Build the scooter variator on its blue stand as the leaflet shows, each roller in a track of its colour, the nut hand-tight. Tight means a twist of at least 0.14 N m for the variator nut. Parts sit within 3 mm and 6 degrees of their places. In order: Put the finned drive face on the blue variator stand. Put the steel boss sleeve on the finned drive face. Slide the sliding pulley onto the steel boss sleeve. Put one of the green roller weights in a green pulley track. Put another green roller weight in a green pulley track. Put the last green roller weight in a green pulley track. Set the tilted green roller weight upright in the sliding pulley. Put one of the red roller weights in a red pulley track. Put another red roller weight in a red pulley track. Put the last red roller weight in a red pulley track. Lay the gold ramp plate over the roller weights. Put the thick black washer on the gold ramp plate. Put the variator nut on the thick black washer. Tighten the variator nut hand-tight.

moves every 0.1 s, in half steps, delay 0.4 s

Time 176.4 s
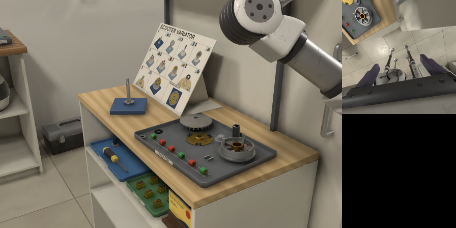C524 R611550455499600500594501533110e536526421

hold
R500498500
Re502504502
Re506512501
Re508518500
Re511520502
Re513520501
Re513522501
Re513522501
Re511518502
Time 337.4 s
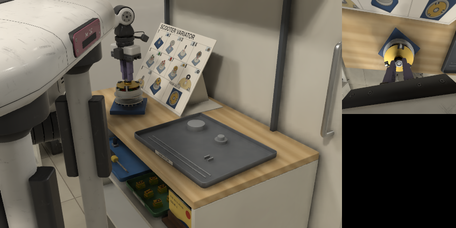C524 R457611583500600500577500436018e385572533

R502500500500464500500
R502500500500420500500
R500500500500394500500
R500500500498388500500
R500500500498386498500
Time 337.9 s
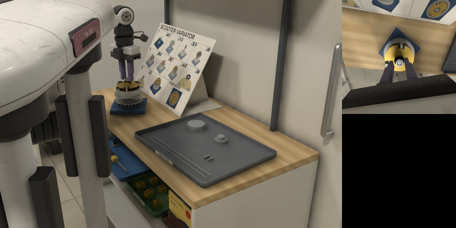C524 R457611583500600500579500438028e385572533

R500500500498386498500
R500500500500386500500
R500500500500386500500
R502500500498386500500
R500498500498386498500
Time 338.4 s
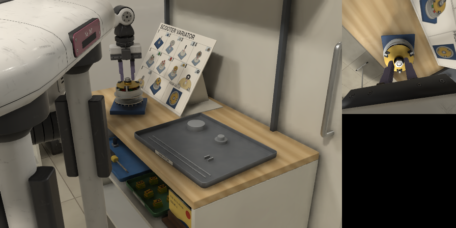C524 R457611583500600500596500527028e385568532

R500500500498388500500
R500500500500388500500
R502500500500386500500
R500500500500386498500
R500500500498386498500e500498500
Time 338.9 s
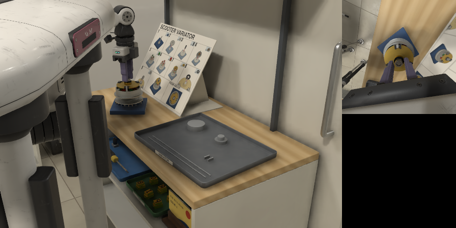C524 R457611583500600500528500596028e385563530

R500500500498386500500
R500500500498386500500e502494500
R500498500500388500500e498504500
R500500500500388500500
R500502500498386500500e500502500
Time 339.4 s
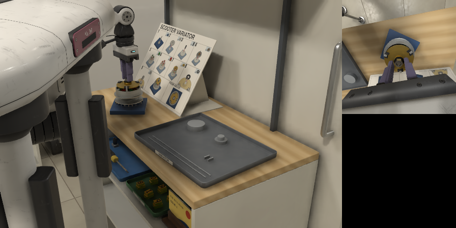C524 R457611583500600500434501575028e386558528

R500500500498386500500e498506502
R500500500500386500500
R500500500500386500500e500496498
R500498500498386500500e498506500
R500500500498386498500
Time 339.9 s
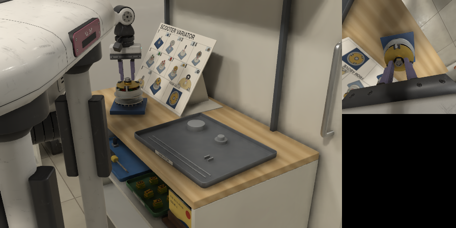C524 R457611583500600500401500485028e386558528

R502500502500390500500
R500500500500424500500
R500500498500466500500
hold
R500500500500500500481
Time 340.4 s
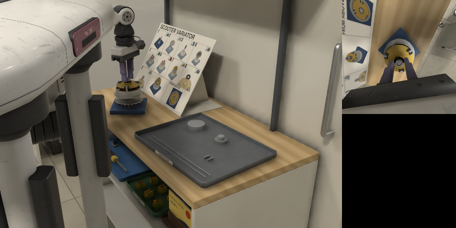C524 R457611583500600500460500408028e386558529

hold
hold
hold
hold
hold
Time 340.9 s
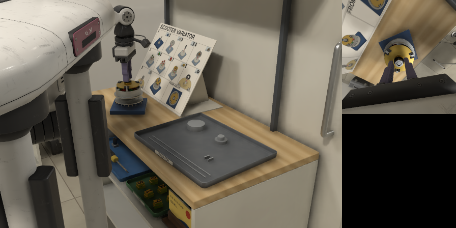C524 R457611583500600500484500401028e386556528

R500500500500502500500
R500500500500536500500
R500500500500580500500
R500500500500606500500
R500500500502612500500
R500500500502614500500
R500500500502614500500
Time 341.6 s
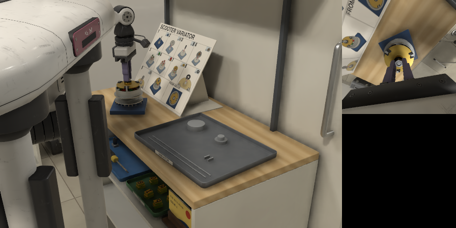C524 R457611583500600500475500403018e386556528

R500500500502614500500
R500500500502614500500e498528509
R500500500502614500500
R498500500502614500500
R498500500502614500500
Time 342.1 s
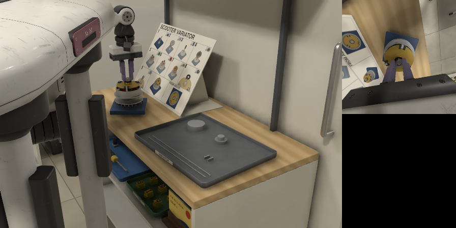C524 R457611583500600499406500467018e386562530

R498500500502612500500
R498500500502612500500
R500500500502614500500e498500498
R498500500502614500500e500492498
R498500500502614500500
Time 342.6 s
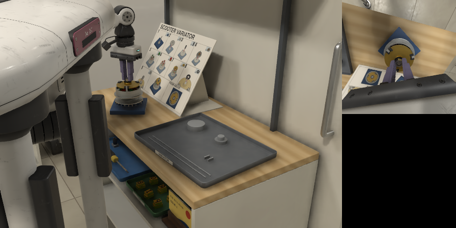C524 R457611583499600500422500562018e385568532

R498500500502614500500
R498500500502614500500
R498500500502614500500e499486496
R498500500502614502500
R498502500502614502500
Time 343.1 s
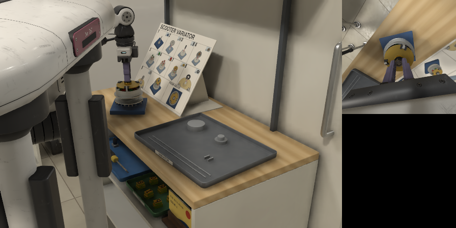C524 R457611583500600500510500599018e385569532

R498502500502614500500
R498500500502612500500e497492497
R498500502502612500500e497484495
R498502500502614500500
R498502500502612500500
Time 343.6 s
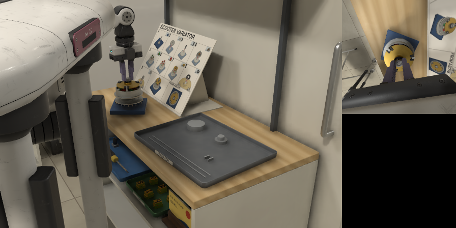C524 R457611583500600500590500544018e385570532

R498502500502578500500
R498500500502534500500
hold
R498500500500500500500
hold
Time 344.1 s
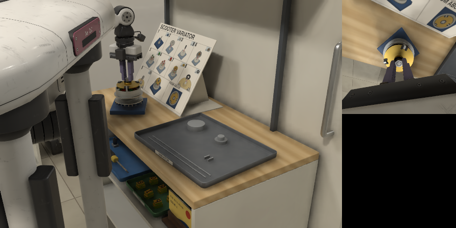C524 R457611583500600499586500448018e385570532

R498500500500498500510
hold
hold
hold
R502500500500498500500
R502500500500464500500
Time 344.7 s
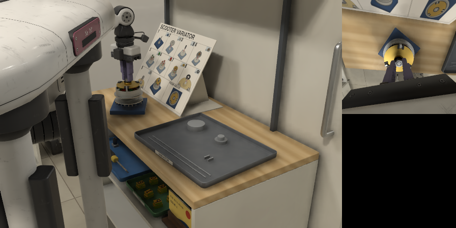C524 R457611583500600500577500436018e385571532

R502500500500420500500
R500500500498394500500
R500500500498388500500
R500500500498386500500
R500500500500386500500
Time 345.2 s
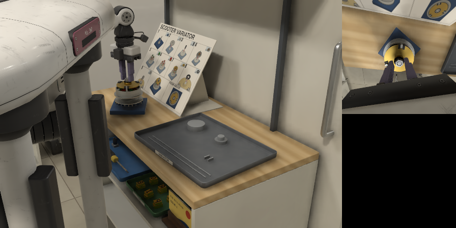C524 R457611583500600500582500443028e385570532

R500500500500386498500
R500500500500386498500
R500500500498386500500
R502500500498388500500
R502498500500388500500
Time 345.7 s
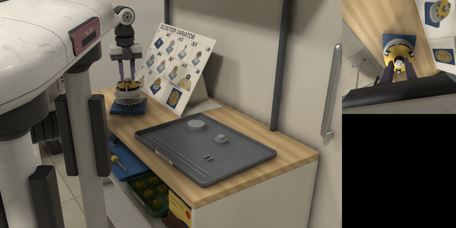C524 R457611583499600500593501536028e385566531

R500500500500386498500
R500498500500386498500e502492498
R500500500498386500500e500502500
R500500500498386500500
R500500500498386500500e500498498
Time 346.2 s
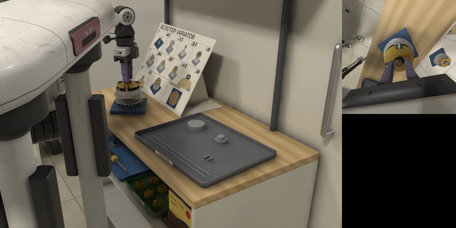C524 R457611583500600500520500598028e386560529

R500498500500388500500e498504500
R500500502500388500500
R500500500500386500500e500498500
R500500500500386498500e498502500
R500500500498386498500
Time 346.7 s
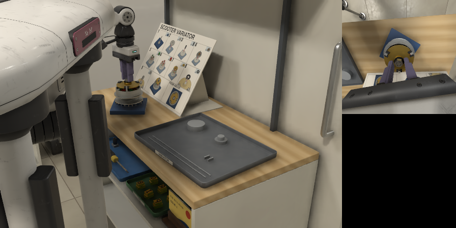C524 R457611583500600500427500569028e386558529

R500500500498386500500e500504502
R500498500498386500500
R500502500498386500500e500498498
R500500500500386500500e500502500
R500500500500390500500e498508502
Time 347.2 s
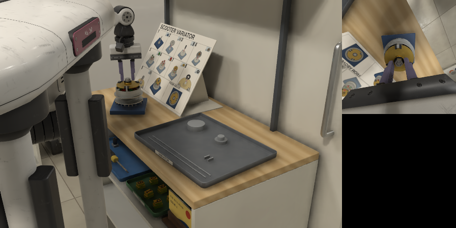C524 R457611583500600500403500475028e386558528

R500500500500424500500
R500500500498466500500
hold
R500500500500500500481
hold
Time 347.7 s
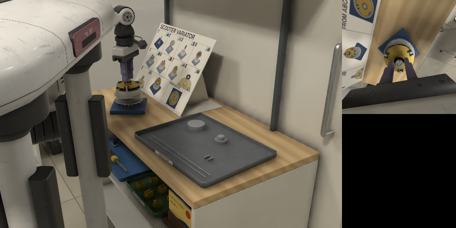C524 R457611583500600500468500405028e386559529

hold
hold
hold
hold
R500500500500502500500
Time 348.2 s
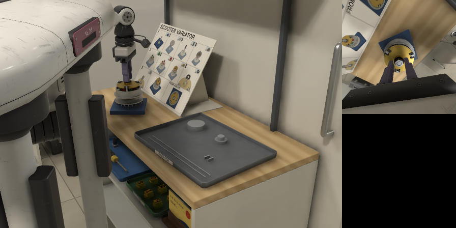C524 R457611583500600500483500401028e386558529

R500500500500534500500
R500500500500574500500
R500500500502600500500
R500500500502606500500
R500500500502608500500
R500500500502608500500
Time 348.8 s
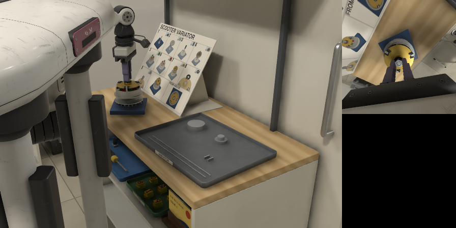C524 R457611583500600500475500403018e386559529

R500500500502608500500
R500500500502606500500
R498500500502606500500
R498500500502608500500
R498500500502608500500
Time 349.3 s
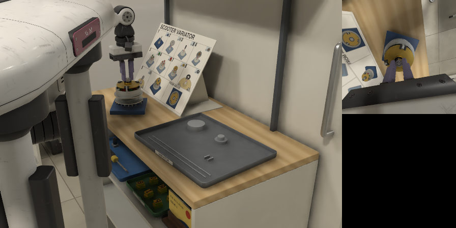C524 R457611583500600500408499462018e385564531

R498500500502608500500
R500500500502606500500
R498500500502606500500e500494498
R498500500500608500500
R498500500502608500500
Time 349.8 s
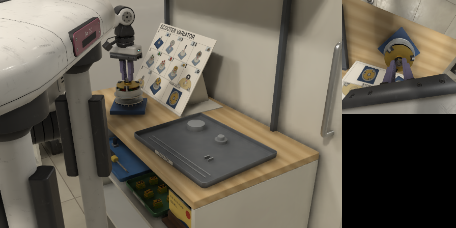C524 R457611583500600500415500553018e385568532

R498500500502608500500
R498500500502606502500e500500500
R498500500502606502500e499484496
R498500500502608502500
R498500500502608500500
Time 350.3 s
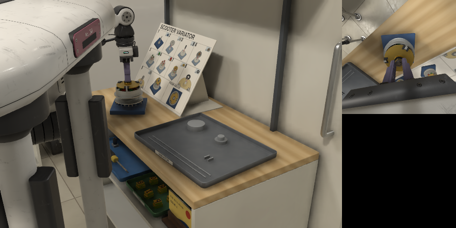C524 R457611583500600500494500600018e385570532

R498500500502606500500
R498500500502586500500e500500500
R498500502502562500500e499480494
R498500502502546500500
R498500502502542500500
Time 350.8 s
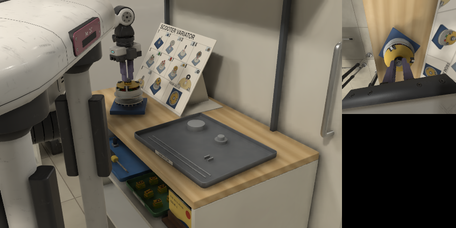C524 R457611583500600500578500563018e385570532

R498500500502542500500
R498500500502542500500
R498500500502542500500
R498500502500542500500
R498500502500534502500
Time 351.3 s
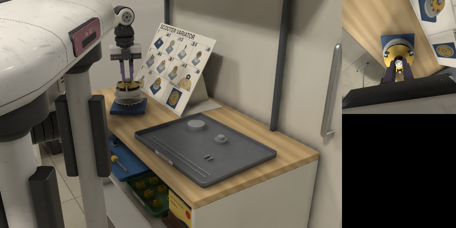C524 R457611583500600499599500511018e385569532

R498500502500522502500
R498500500502516500500
R500500500500496500500
hold
hold
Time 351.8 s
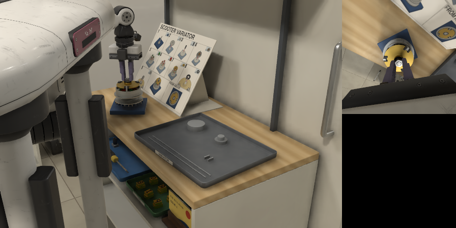C524 R457611583500600499597500476018e385570532

hold
hold
R500500500500504500500
R500500500500508500500
R500500500500512500500
R500500500500514500500
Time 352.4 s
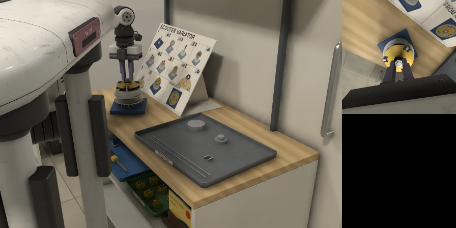C524 R457611583500600499597500474018e385570532

R500500500500514500500
R500500500500512500500
R500500500500508500500
hold
hold
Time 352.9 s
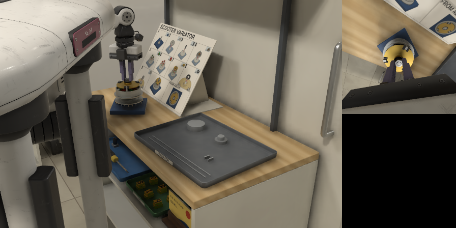C524 R457611583500600499594500467018e385571533

hold
hold
R500500500500502500522
hold
hold
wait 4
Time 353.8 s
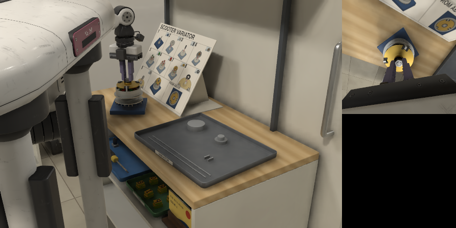C524 R457611583500600499593500463018e386571533

hold
R500488500
R500468498
R497446486
R490430463
R483424444
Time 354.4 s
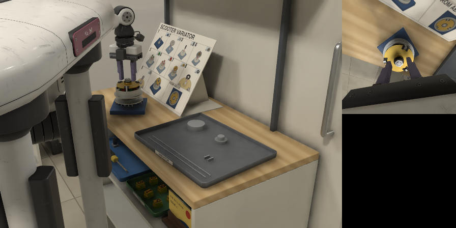C524 R457611583500600499593500463040e386571533

R479430433
R482444437
R485462450
R491478471
R495492489
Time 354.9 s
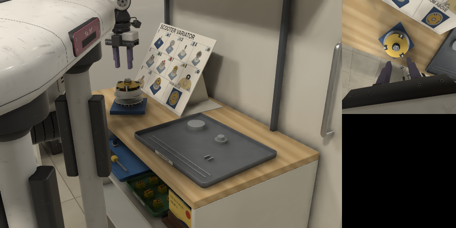C524 R455595575500600500593500463040e383564530

hold
R500500500
hold
hold
hold
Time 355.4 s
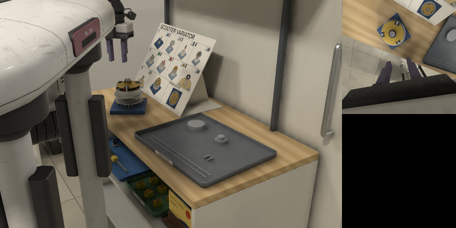C524 R452588566500600499593500463040e378560525

hold
hold
hold
hold
hold
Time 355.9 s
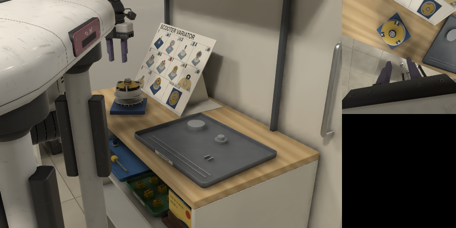C524 R452588566500600499593500463040e379560525

hold
hold
hold
hold
hold
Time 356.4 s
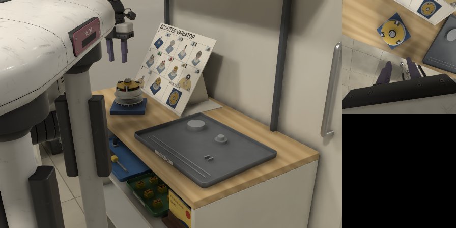C524 R452588566500600499593500463040e379560525

done
